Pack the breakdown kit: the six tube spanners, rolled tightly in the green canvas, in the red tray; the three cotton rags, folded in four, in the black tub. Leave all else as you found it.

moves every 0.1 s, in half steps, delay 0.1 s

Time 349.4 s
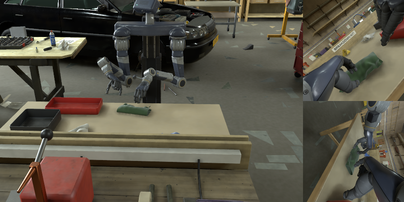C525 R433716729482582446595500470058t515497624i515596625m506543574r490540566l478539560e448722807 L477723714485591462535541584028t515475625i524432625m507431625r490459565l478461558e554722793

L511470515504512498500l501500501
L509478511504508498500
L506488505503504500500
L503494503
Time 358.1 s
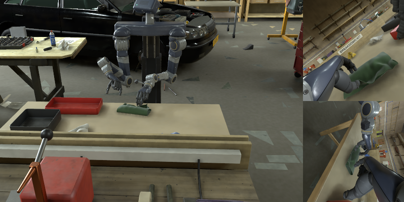C525 R433716729482582446595500470058t515497624i515596625m506543574r490540566l478539560e448723807 L480727703482584448528555579029t515475624i524431625m506431625r490460566l479461559e537719813

hold
L501500501
hold
hold
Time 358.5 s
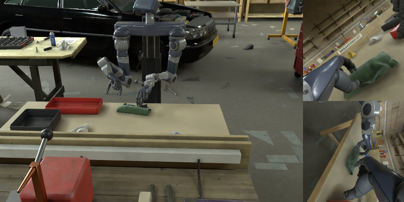C525 R433716729482582446595500470058t515497624i515596625m506543574r490540566l478539560e448723807 L480727703482584449528554579029t515475624i524431625m506431625r490460566l479461559e537720813

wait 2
L501500501506500500500t500498500i500501500m500502500
L503504503510500498500t500495500i500505500m500505500
L504504501514500497500t500495500
L503504503517500494500t500495500i500505500m500505500e480498484
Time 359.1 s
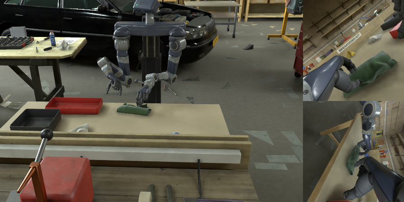C525 R433716729482582446595500470058t515497624i515596625m506543574r490540566l478539560e448723807 L480728703483587453529550582023t515472624i524434625m506434625r490460566l479461559e536720811

L503504503517500494500t500496500i500505500m500505500
L502502504517500494500t500496500i500505500m500505500
L502502504517500494500t500496500i500505500m500505500
L500500503517500494500t500495500i500505500m500505500
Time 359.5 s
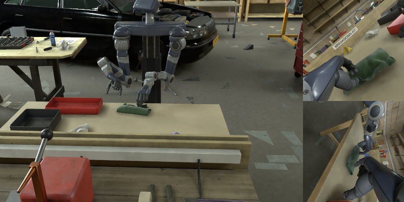C525 R433716729482582446595500470058t515497624i515596625m506543574r490540566l478539560e448722807 L480729704488593465531537588012t515467624i524440625m506440625r490460566l479461559e528718809

L500502503518500495500t499495500i500505500m500505500
L502500504517500496500t499495500i500505500m500505500
L502500504513500495500t500495500i500506500m500505500
L502500504508500497500t500495500i500506500m500505500
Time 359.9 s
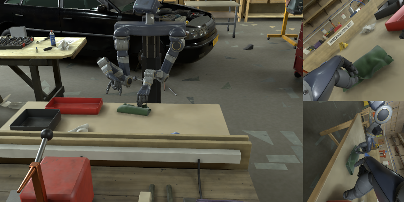C525 R433716729482582446595500470058t515497624i515596625m506543574r490540566l478539560e448722807 L480729705491597477532524592000t515462625i524446626m507446626r490460566l479461559e519715808

L503500503504500498500t500494500i500506499m500506500
L503500503t500492499i499506498m500506499
Lt501491497i499505498m499505497
Lt502479492i497509496m498510494r500500498l500500498
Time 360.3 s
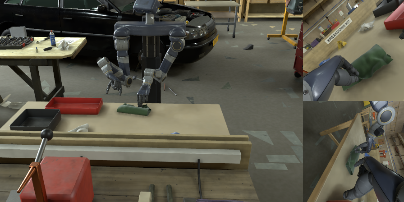C525 R433716729482582446595500470058t515497624i515596625m506543574r490540566l478539560e448722807 L480730705493598480532521592000t515462626i524451625m507449627r490460566l479461559e518714807

Lt503469486i495514494m498515491r500500497
Lt504466484i494515493m498516490r500500497l501500497
Lt504469485i495513494m499515491r500500497
Lr500500497l501499498
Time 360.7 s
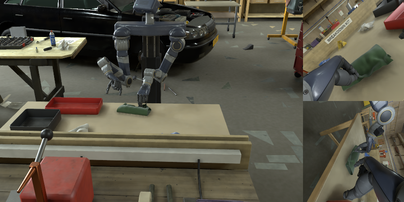C525 R433716729482582446595500470058t515497624i515596625m506543574r490540566l478539560e448722807 L481730705493598480532521592000t515455624i524455624m506450626r490460563l479460556e518714807

Li495510495r500500497l500500498
Lr500500497l500500498
Ll500500498
L502494504r500499497l500499498
